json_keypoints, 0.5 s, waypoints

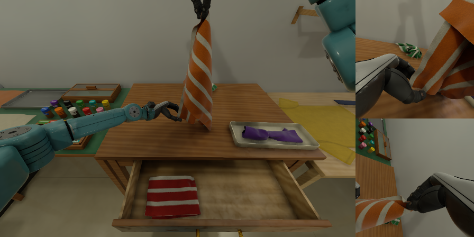R 633 -66 1285, 34 -20 -92, 76 63 14, 0, tips 16 39 126, 22 51 126, 6 50 125. L 642 -9 907, -10 -86 -50, -99 11 0, 35, tips 15 -22 124, 21 -71 125, 4 -72 125. Base. Head 0 42. Camera 176 0 1309, 74 0 -67, 0 -100 0
{"right": {"points": [592.6, -41.9, 1395.2, 625.2, -72.8, 1283.5, 640.4, -60.1, 1286.2], "thumb": [15.9, 38.9, 125.6], "index": [22.2, 50.9, 125.9], "middle": [6.0, 50.1, 125.2]}, "left": {"points": [653.5, 94.4, 966.2, 614.7, -6.1, 906.7, 669.0, -12.2, 906.6], "thumb": [15.1, -22.0, 124.2], "index": [21.1, -71.5, 125.3], "middle": [4.1, -71.8, 125.2]}, "base": [0.0, 0.0, 0.000], "head": [0.001, 0.734]}

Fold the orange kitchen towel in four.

{"right": {"points": [592.6, -41.9, 1395.3, 625.2, -72.8, 1283.6, 640.4, -60.1, 1286.3], "thumb": [19.4, 72.9, 108.8], "index": [18.3, 28.7, 114.8], "middle": [5.2, 40.2, 119.8]}, "left": {"points": [653.5, 94.5, 966.2, 623.2, -7.0, 906.7, 660.5, -11.1, 906.7], "thumb": [15.2, -30.0, 124.2], "index": [21.1, -61.4, 125.4], "middle": [4.1, -61.7, 125.2]}, "base": [0.0, -0.1, 0.000]}
